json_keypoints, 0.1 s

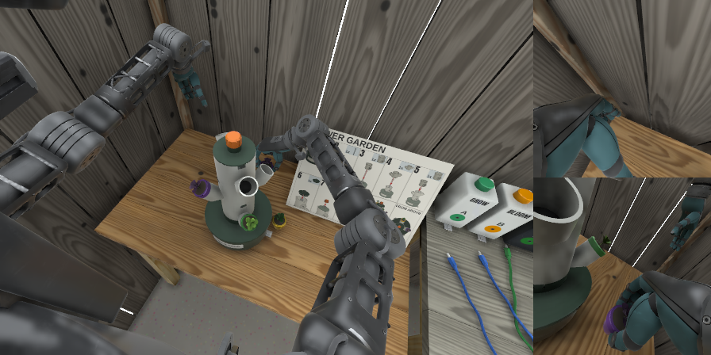R 630 -114 126, -6 10 -99, 17 98 9, 41, tips 15 16 124, 24 71 126, 6 72 125, -10 42 56. L 757 153 258, -11 -33 -94, -73 -62 30, 96, tips 16 17 120, 21 -108 123, 4 -112 123, -12 -112 119. Base. Camera 82 -192 779, 60 8 -79, 20 -98 5
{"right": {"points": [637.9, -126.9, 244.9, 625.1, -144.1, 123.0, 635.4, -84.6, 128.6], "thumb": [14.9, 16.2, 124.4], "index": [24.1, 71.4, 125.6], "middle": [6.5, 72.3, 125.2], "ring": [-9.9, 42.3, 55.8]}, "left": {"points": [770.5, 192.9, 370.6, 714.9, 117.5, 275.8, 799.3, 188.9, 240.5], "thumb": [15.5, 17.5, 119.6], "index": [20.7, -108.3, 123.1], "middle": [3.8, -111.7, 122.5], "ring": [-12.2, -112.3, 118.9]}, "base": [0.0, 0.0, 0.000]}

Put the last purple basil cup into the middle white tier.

{"right": {"points": [633.4, -150.0, 292.2, 614.1, -149.5, 171.6, 622.3, -105.2, 179.1], "thumb": [15.9, 31.0, 122.5], "index": [23.1, 64.4, 124.1], "middle": [6.5, 65.8, 123.4], "ring": [-9.9, 42.1, 55.6]}, "left": {"points": [770.6, 192.9, 370.5, 715.0, 117.6, 275.7, 799.4, 189.0, 240.5], "thumb": [15.9, 18.3, 119.6], "index": [21.6, -112.2, 120.8], "middle": [3.9, -112.3, 122.7], "ring": [-12.1, -112.7, 118.9]}, "base": [0.2, 0.0, 0.000]}
